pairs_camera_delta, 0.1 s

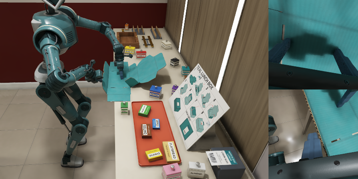R -229 -63 1524, 34 27 90, 93 -24 -28, 0. L -93 -117 1675, 9 82 56, 5 56 -83, 100. Base. Camera 1678, 2 -83 -56

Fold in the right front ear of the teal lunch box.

R: position x=-7 y=+19 z=-17 rotation rx=+1.1 ry=-5.2 rz=+5.0 grip=+1 | L: position x=-2 y=+9 z=+8 rotation rx=-0.1 ry=+0.7 rz=+0.6 grip=-1 | base forward=+0 left=+0 turn_left=+0.0
